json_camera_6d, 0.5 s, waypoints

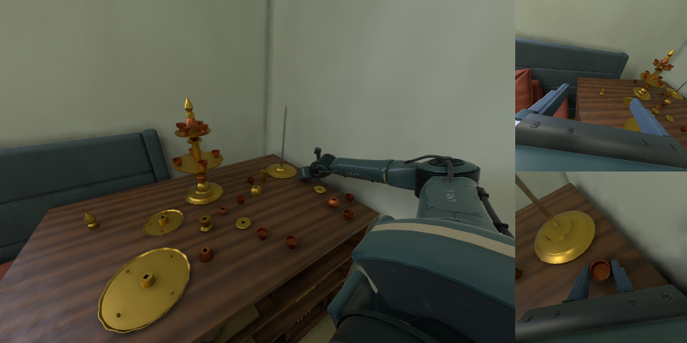R 224 29 815, -11 26 96, 99 -8 14, 37. L -519 64 96, -22 -19 96, 97 -11 20, 110. Base. Head -39 29. Camera 440, 0 -88 -48
{"right": {"position": [0.224, 0.029, 0.815], "rotation": [-0.108, -0.963, 0.246, 0.988, -0.075, 0.138], "gripper": 0.037}, "left": {"position": [-0.519, 0.064, 0.096], "rotation": [-0.069, -0.975, -0.213, 0.974, -0.112, 0.198], "gripper": 0.110}, "base": [0.000, 0.000, 0.000], "head": [-0.681, 0.499]}

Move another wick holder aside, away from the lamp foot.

{"right": {"position": [0.224, 0.026, 0.814], "rotation": [-0.114, -0.962, 0.247, 0.987, -0.083, 0.134], "gripper": 0.000}, "left": {"position": [-0.519, 0.064, 0.095], "rotation": [-0.069, -0.975, -0.213, 0.974, -0.112, 0.198], "gripper": 0.110}, "base": [0.000, 0.000, 0.000], "head": [-0.684, 0.499]}
